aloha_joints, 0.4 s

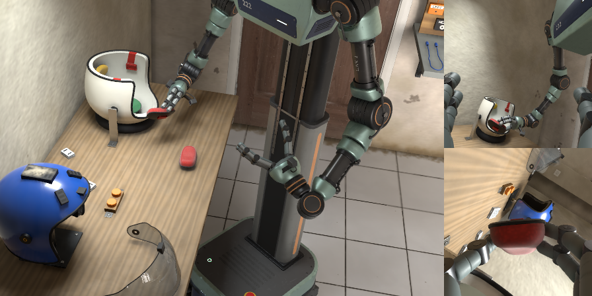R joints -37 23 59 -14 64 -11, 218 -340 142, 89 40 -20, -8 57 82, 45, tips 0 -31 144, 12 34 146, -12 29 146. L joints -17 16 73 130 -111 -13, 252 156 345, -3 -88 47, -97 14 21, 126, tips 0 75 145, 12 -74 147, -12 -74 147. Torso joints 945. Base. Camera 1266 989 1321, -56 -55 -62, -73 68 7
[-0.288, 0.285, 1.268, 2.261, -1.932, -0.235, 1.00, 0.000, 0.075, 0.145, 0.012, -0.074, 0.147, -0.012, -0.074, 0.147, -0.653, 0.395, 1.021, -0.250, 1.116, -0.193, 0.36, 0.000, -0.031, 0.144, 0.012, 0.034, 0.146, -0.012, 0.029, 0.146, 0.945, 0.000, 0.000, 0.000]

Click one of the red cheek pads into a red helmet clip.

[-0.287, 0.285, 1.267, 2.261, -1.932, -0.235, 1.00, 0.000, 0.075, 0.145, 0.012, -0.074, 0.147, -0.012, -0.074, 0.147, -0.590, 0.408, 0.770, 0.100, 1.363, 0.097, 0.24, 0.000, -0.001, 0.133, 0.012, 0.006, 0.139, -0.012, 0.008, 0.140, 0.945, 0.000, 0.000, 0.000]
